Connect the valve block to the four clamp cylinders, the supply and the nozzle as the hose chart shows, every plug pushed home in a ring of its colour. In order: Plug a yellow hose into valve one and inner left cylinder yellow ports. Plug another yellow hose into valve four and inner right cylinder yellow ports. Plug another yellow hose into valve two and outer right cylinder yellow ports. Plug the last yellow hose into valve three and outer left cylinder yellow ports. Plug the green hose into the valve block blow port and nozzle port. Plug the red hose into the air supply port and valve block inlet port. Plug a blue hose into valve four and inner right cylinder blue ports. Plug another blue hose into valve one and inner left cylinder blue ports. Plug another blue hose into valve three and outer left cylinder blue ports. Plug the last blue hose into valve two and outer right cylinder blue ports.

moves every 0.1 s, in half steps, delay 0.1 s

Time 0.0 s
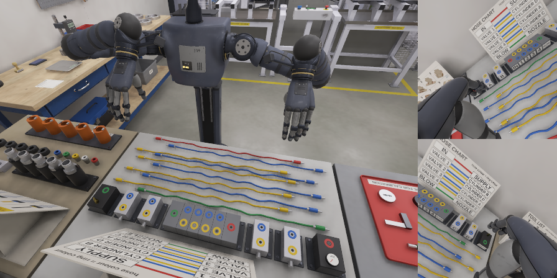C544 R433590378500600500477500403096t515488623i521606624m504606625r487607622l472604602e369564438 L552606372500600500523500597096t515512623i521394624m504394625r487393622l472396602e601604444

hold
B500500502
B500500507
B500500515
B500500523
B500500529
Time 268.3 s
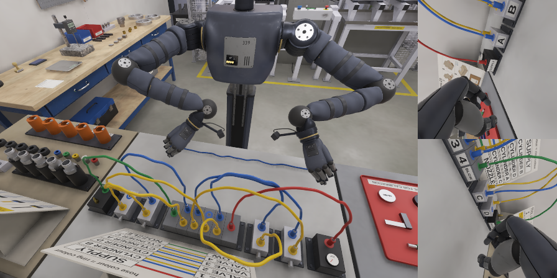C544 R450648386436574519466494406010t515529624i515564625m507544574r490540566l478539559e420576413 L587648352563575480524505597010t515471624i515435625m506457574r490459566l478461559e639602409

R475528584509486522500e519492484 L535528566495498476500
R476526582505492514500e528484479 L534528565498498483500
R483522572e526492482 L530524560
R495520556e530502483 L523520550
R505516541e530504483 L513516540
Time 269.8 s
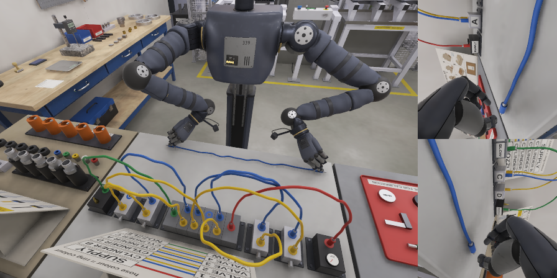C544 R445664410425564515476495403010t515529624i515564625m507544574r490540566l478539559e431580406 L596664373573564477526506597010t515471624i515435625m506457574r490459566l478461559e643605417

R500530500 L500530500
R500520500 L499520502
R500510500 L499510502
hold
hold
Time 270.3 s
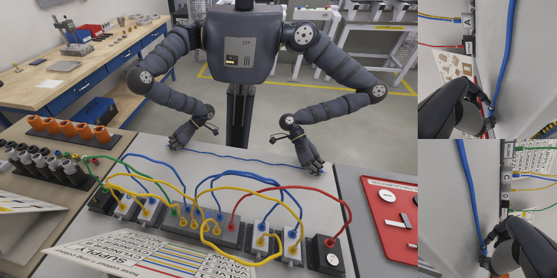C544 R445667410425564515476495403010t514530624i515564625m507544574r490540566l478539559e432583407 L596667373573564477526506597010t513471624i515435625m506457574r490459566l478461559e641607417

Rt502499501 Lt503501500
Rt502502501i500497500 Lt503496500i500504500
Rt502504500i500496500 Lt502495500i500505500
Rt501505500i500496500 Li500505500
Rt501505500i500496500 Lt502495500i500505500
Rt501505500i500496500 Lt502495500i500506500
Rt502500500 Lt502497500i501506500
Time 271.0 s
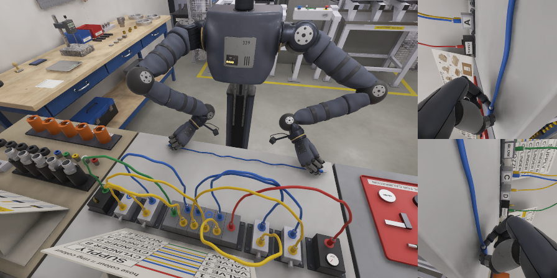C544 R445667410425564515476495403003t513534625i516560626m507544574r490540566l478539559e431583407 L596667373573564477526506597003t513467625i515440626m506457574r490459566l478461559e642607417

Rt502506498i501494498m500500499r500500499 Lt502495499i501506498
Rt503512496i502488496m500500497r500500497l501500498 L503502500t503489496i502511495m501500497r500500498l501500498
Rt503518494i503484494 Lt503483494i503517493r500500497
Rm500500497r500500497l501500497 Lt503482493i503517493m500500497l501499497
Ri503484494m500500497r500500497 Lt503483494m500500497r500500497
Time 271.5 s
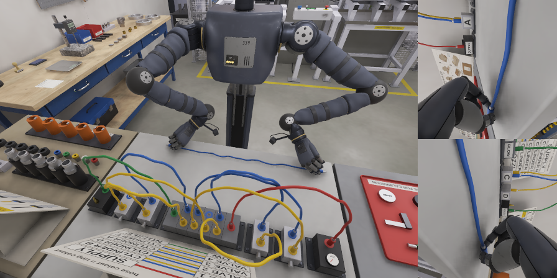C544 R445667410425564515476495403001t514535624i516558625m507544571r490540564l479540557e431583407 L596667373573564477526506596001t513465624i516442625m507456572r490459563l479461557e642607417

Rm500500497r500500497l500500498 Li503517493m500500497r500500497l500500498
Rm500500497r500500497l500500498 Lm500500497r500500497l500500498
hold
Rm500500497r500501497l500501498 Lm500500497r500500497l500499498
Rt503519493i503481492m500500497l500501498 L500500500t504480493i504520492m500500497l500499498
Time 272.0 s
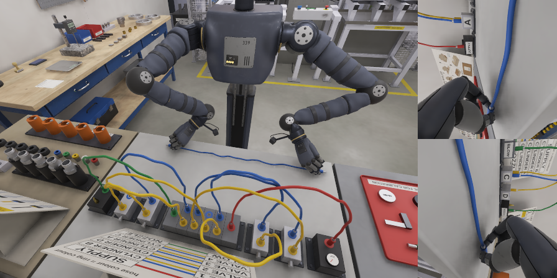C544 R445667410425564515476495403001t514536624i516558625m507544566r490540559l479540553e431583407 L596667373573564477526506596001t513465624i516442625m506456567r490460559l479460553e642607417

R506496499t504523491i504477490m500500497l500501498 L496496502t504476490i504524489m500500497r500499498l500499498
R510488497t504524490i504476489m500500497r500501498l500501498 L492490504t504475490i503525489m500500497l500499498
R508478496t503518494i503483493m500501498 L489482504t505476490m500499498r499499499
R506468495t503511497i502490497r499501499l500501499 L490464497t508480492i501522490m500499498r499499499
R502444481500500497500r499502499e487448500 L490438483500500503500t509487496i501514494
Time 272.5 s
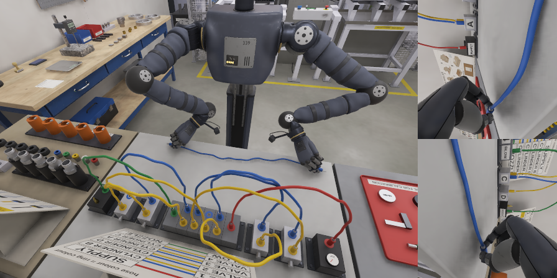C544 R447661409425565515477495403001t514535624i516558625m507545563r490541556l478542551e431581406 L594661372573565477526505597000t510464624i516443626m506455563r490458557l478458551e641606416

R495426466499500494500i502489496e474418505 L488420469502500507500t509489497i501511496r500499499
R490440463499498482500 L489432464510500517500r500499499
R488462466497498470500 L489458467514500528500t504488496
R485474469497498463500 L488472469513500532500
R487480470499498462500e409470579 L488476469515500534500t501486496i502512496
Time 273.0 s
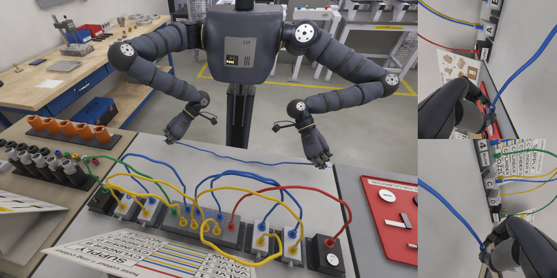C544 R445650400439578513477498403002t514535624i516558625m507545563r490543556l478542551e417561415 L591649364560579483525502597002t516466624i516442626m507455562r490457556l478458551e646596415

R487484470500500463500t502513496i502488496e402500594 L488480469517500535500t501484494i502515494
R485486469500500463500e410512600 L485484469518498533500t502481493i503518493
R483488465500500463500t502516494i502485494e428518596 L482486467519498532500t502479492i503520491
R483490465502500464500t502518493i502483493e440518590 L481488466518498533500t502481494i503518493
R483492465503502462500t502520492i503480491e455520581 L479490467518496533500t502484495i503515494
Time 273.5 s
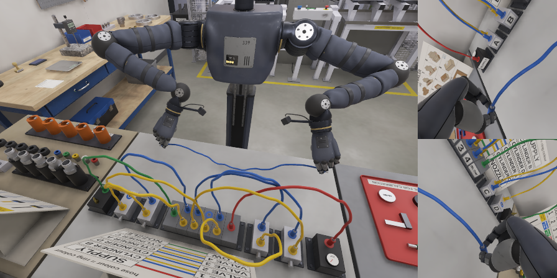C544 R442647391473595515478509403001t514536624i516558625m507545563r490543556l478542551e396563440 L585645355530595500524492597001t515465624i516443625m507455562r490457556l478458551e648588415

R482492467503502462500t503522491i504478490e465510571 L477490468518494533500t501487496i502512496
R481494466500502463500t504525490i505476489e474500558 L474494468518494533500t501488496i502511496
R481494466500504463500 L472496467516494532500
R482498467500504463500 L470498470516494532500i502512496
R482498467497504463500t504521492i504480491 L468498473513492532500
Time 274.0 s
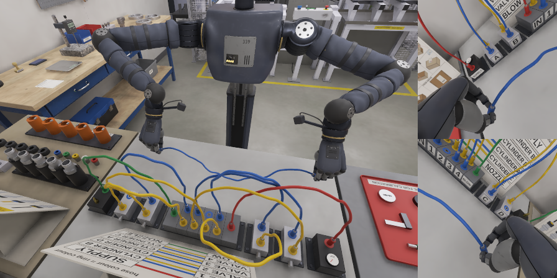C544 R439645382504599516480517404001t513536624i516557625m507545563r490543556l478542551e390565454 L577643348503599516522484596001t515465624i516442626m507455562r490457556l478458551e646589412

R481498471496506465500t503514495i502487495 L464498475512492534500
R481498471495506464500t503516494i502485494 L461498479509492534500
R482500474495504464500t502511496i501489496 L457500481508492536500
R484502475493504465500t502511497 L453500483508490536500
R484502478492506464500 L451500486507490535500
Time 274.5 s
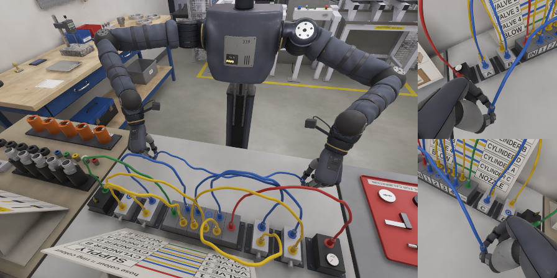C544 R435645374537592511482519404001t514535624i516558625m507545563r490543556l478542551e388568460 L564643342469592524520481596001t515465624i516442626m507455562r490457556l478458551e643593410

R484502478492506464500 L447502491507492535500
R484502481493506465500t503513496i502488496 L436504495505492536500
R488502483492506467500t503512496i502489496 L427504498505490534500
R489502482492504477500t502512496 L413502503502492524500e470534477
R490502477494502488500t502513496i502488496e503514490 L400500503498496513500t500489496
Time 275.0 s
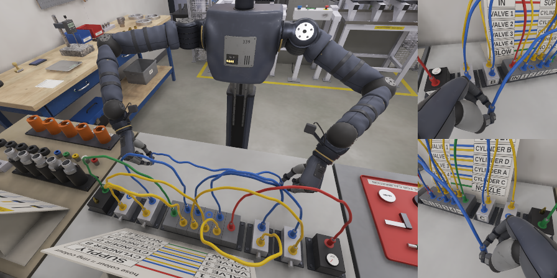C544 R432645369563578503482518403001t514535624i516558625m507545563r490543556l478542551e387574463 L544643341442577525518482597001t515465624i516442626m507455562r490457556l478458551e637601407

R493500470495500496500t501511496i501489496e504504481 L393498500496498505500
R492498464496498499500e506504475 L392500497496498502500
R490500460494498501500 L393500493494498501500
R489500454494500501500t502512497 L394498488494498501500
R489500452494500501500 L395498484493498500500t501487496i502514495
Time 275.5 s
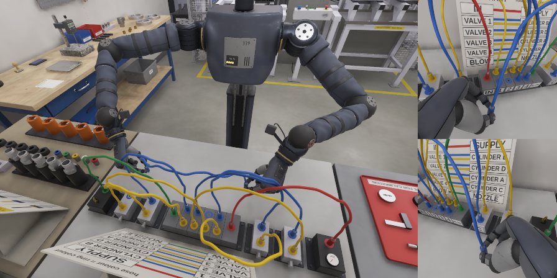C544 R430645358564577500483513402002t514535624i516558625m507545563r490543556l478542551e389576455 L515643339439577521517487598001t514465624i516442626m507455562r490457556l478458551e618612395

R487500450494500501500 L398500484493498500500t502485495i503516494
R487500448493500502500 L411500479493498502500t502482494i503519493
R488502449493500502500 L432502474493498502500t503480493i504521491
R492510457494500501500 L459508475494500501500t503477491i504523490
R494516468494500501500 L483514480494500501500t504475490i505525488
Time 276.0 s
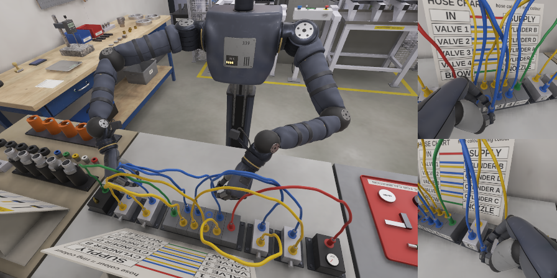C544 R426646344563577496484508402001t514535624i516558625m507545563r490543556l478542551e394582446 L494644333439577517517492598001t513465624i516443626m507455562r490457556l478458551e598616389

R496512485 L496512489t503478492i504522490
Lt503486495i501514494
R500498500 Lt504489497i502511496
hold
hold
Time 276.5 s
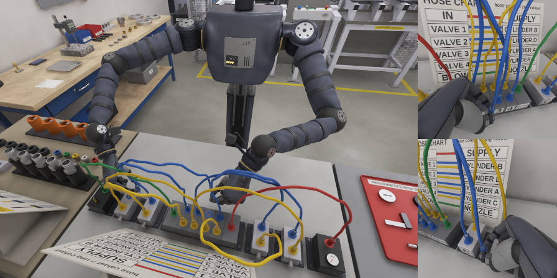C544 R426648342563577495484507402001t514535624i516558625m507545563r490543556l478542551e395584444 L493645332438577515516494598001t513466624i516443625m507455562r490457556l478458551e597617389

Lt503487496
hold
hold
hold
hold
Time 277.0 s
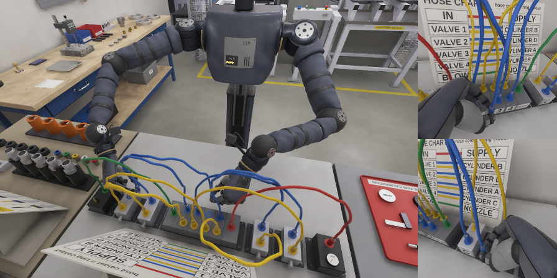C544 R426648342563577495484507402001t514535624i516558625m507545563r490543556l478542551e395584444 L493645332438577515516494598001t513465624i516443625m507455562r490457556l478458551e597617389

hold
hold
L500500500498492499500
L500500503498484499500
L499500504498476499500e491510508
L499498504498470499500
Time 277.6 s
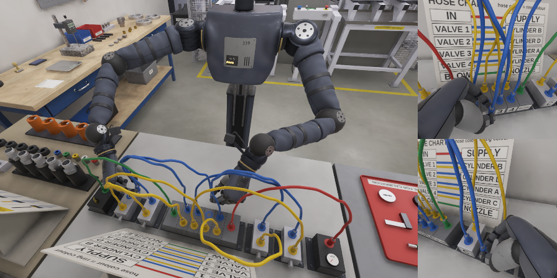C544 R426648342563577495484507402001t514535624i516558625m507545563r490543556l478542551e395583444 L493646332438578510508494599001t513465624i516443625m507455562r490457556l478458551e596619390

L499498504500468497500
L499500504500466497500t502486496i502512496
L499498502498466499500t503484494i503515494
R497498500 L497500500500466497500t503481493i503518493
R494498498 L497498498500466497500t504479492i503520491
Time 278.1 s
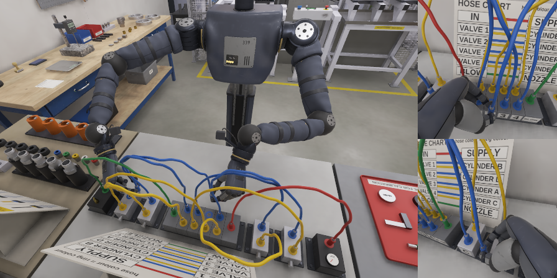C544 R426648342563577495484506402001t514535624i516558625m507545563r490543556l478542551e395583444 L493645332440579488474495596001t513465624i517443626m507455562r490457556l478458551e588624393

R491500496 L496500495500466497500t504477491i503522490
R490500497 L494502491500466497500t504479492i504520491e454504498
R487500498 L494502488500466497500t504477491i503522490
R485500494 L492502487500466497500t504485495i499515494
R485500494 L492504487500466497500t507490497i497511496
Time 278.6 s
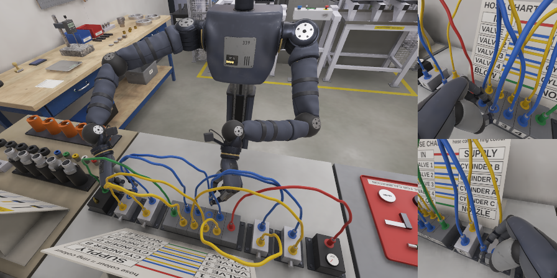C544 R423648341563577495484506402001t514535624i516558625m507545563r490543556l478542551e396584443 L492646329447580471448496585000t510463623i521444625m507455562r490457556l478458551e575626394

R485500496 L492506484501466498500
R486498495 L492506484501468498500i501511496
R488498493 L492506487500472497500
R489498494 L496506489500476497500
R490498497 L496506489501484498500t501488497i501512496
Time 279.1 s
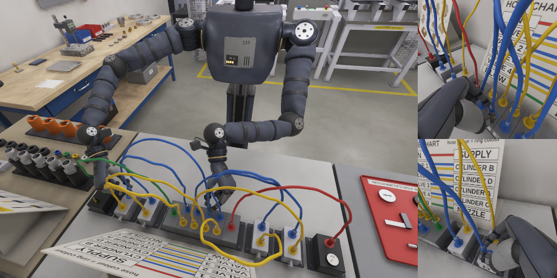C544 R419648340563577495484507402001t514535624i516558625m507545563r490543556l478542551e396586442 L490647324459581458425497566001t515465624i517442626m507455562r490457556l478458551e562624394

R491498498 L497504490
R496500499 L499502494
hold
Lt502487496i502513496
hold
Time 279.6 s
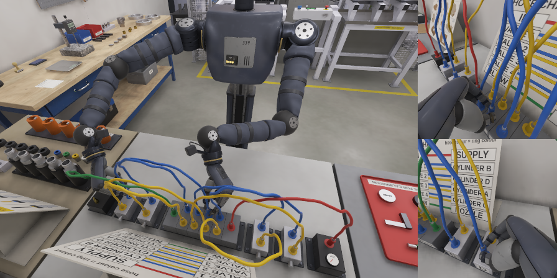C544 R417648339563577495484506402001t514535624i516558625m507545563r490543556l478542551e397586441 L490648323462581456422497562001t514465625i516442626m507455562r490457556l478458551e560624394

hold
hold
hold
hold
hold
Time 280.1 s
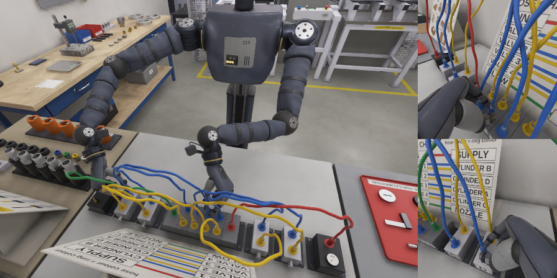C544 R417648339563577495484506402001t514535624i516558625m507545563r490543556l478542551e397586441 L490648323462581456422497563001t514465625i516442626m507455562r490457556l478458551e560624394

hold
hold
hold
hold
hold
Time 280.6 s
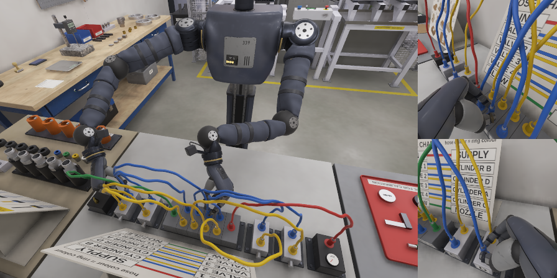C544 R417648339563577495484506402001t514535624i516558625m507545563r490543556l478542551e397586441 L490648323462581456422497563001t514465625i516442626m507455562r490457556l478458551e560624394

R498502499 L501504498
R498504499 L502506497
R498506499 L502508497
R500508500 L501510498
R502510501 L500510500e504498498
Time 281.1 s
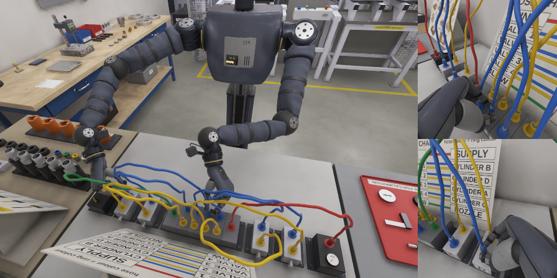C544 R417649339563578494484506402001t514535624i516558625m507545563r490543556l478542551e397586441 L490650322462581456422497563001t514465625i516442626m507455562r490457556l478458551e560624395

R502512501 L500510500t502485495i503515494
Rt502515495i502487495 L500508500t502483494i503518493
Rt502517493i503485494 Lt502480493i503520492
Rt502520492i503482493 Lt503478492i504522491
Rt502521492i504480492 Lt503475490i505524489
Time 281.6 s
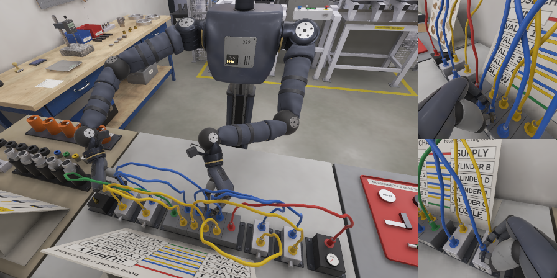C544 R417649339563578494483506402001t515536624i516558625m507545563r490543556l478542551e397587441 L490650322462581456422497563001t514465625i516443626m507455562r490457556l478458551e560624394

Rt502523490i504477490 Lt503473489i505526488
Rt502524490i502476489
Rt503524490
Rt505524490 L500506497
hold
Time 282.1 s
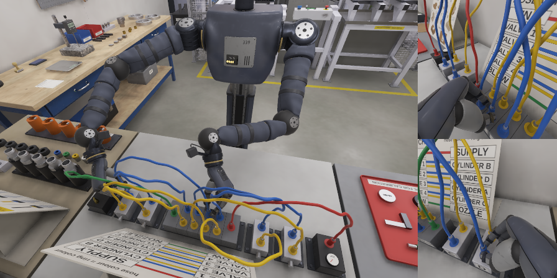C544 R417649339563578494484506402000t513536624i516557625m507545563r490543556l478542551e397587441 L490650322462581456422497563000t514465624i516443626m507455562r490457556l478458551e560624394

hold
hold
hold
R500500500
R500494500e497490500
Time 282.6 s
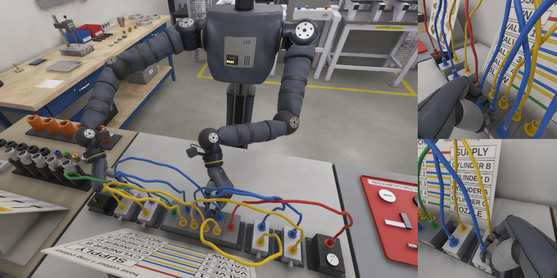C544 R417649339563578495484506402000t513536624i516557625m507545563r490543556l478542551e397587441 L490650322462581456422497563000t514465624i516443626m507455562r490457556l478458551e560624394

R498490499e497488500
R498490499t506518494i503484494
Rt505511497i502490497
hold
R500498497i501489496
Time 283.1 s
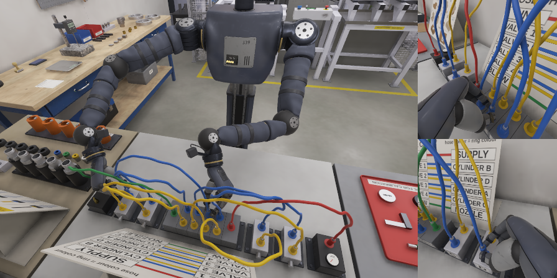C544 R417648340563577495484506402001t515536624i516559626m507545563r490543556l478542551e397585441 L490650322462581456422497563000t514465624i516443626m507455562r490457556l478458551e560624394

hold
hold
hold
Rt501512496
hold
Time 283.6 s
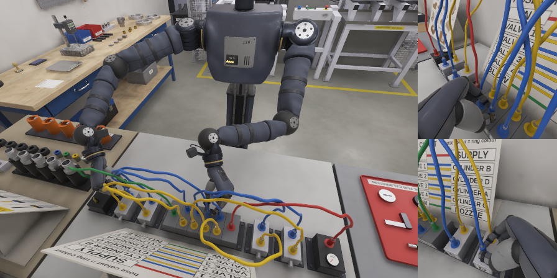C544 R417647339563577495484506402001t516535624i516558625m507545563r490543556l478542551e397585441 L490650322462581456422497563000t514465624i516443626m507455562r490457556l478458551e560624394

hold
hold
Rt500511496
L499506502496500499500t504471487i505528486
L499506504487500498500i505529486
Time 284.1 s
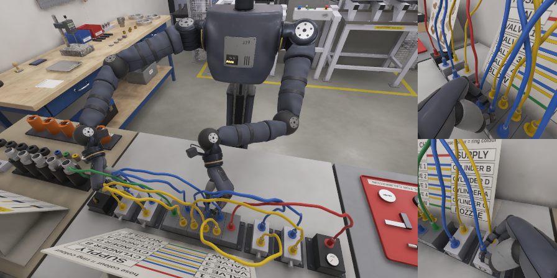C544 R417647339563577495484506402001t515535624i516558625m507545563r490543556l478542551e397585441 L490650323462581455422498562000t514464624i516443626m507455562r490457556l478458551e560624394

L499508504485500496500
L500510503491500496500
L502514501495500496500
L503520500496500495500
L503522500496500495500
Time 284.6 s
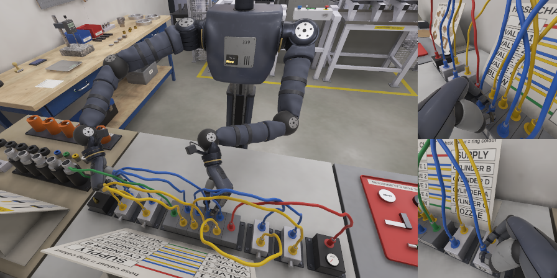C544 R417647339563577495484506402001t514535624i516558625m507545563r490543556l478542551e397585441 L490651323464577447422506562000t515464624i516443626m507455562r490457556l478458551e561625396

L501516498
hold
hold
hold
hold
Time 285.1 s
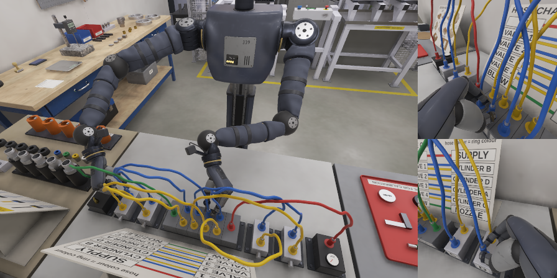C544 R417647340563577494484506402001t514535624i516558625m507545563r490543556l478542551e397585441 L490652323465577446422508562000t516464624i516443626m507455562r490457556l478458551e561626396

hold
L502506497506500502500t501485495i502516494
L502498497510500507500t499500500i500501500
L501488496508500506500t500501500i500499500
L498480496t501502500i500497500
L495472496500500503500t501502499i500496499
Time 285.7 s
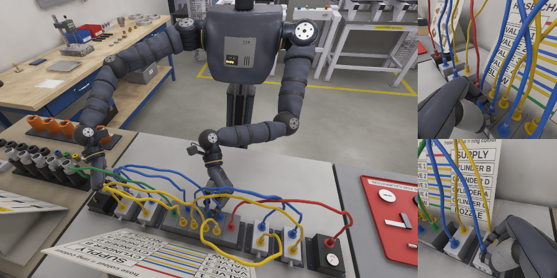C544 R417648339563578495484507402001t514535624i516558625m507545563r490543556l478542551e397585441 L490650323462578450422502563004t514467625i516441626m507455562r490457556l478458551e561625395

L497474498500500503500t501503499i499495499m500500502r500501502l500501501
Rt500511497i502488496 L498484499m500503504r500503503l501503503
L500494500502500501500t500501500i499497500m500500505r500502506l501502505
Lm500500504r500501504l500501503
L501500498m500500507l500500502
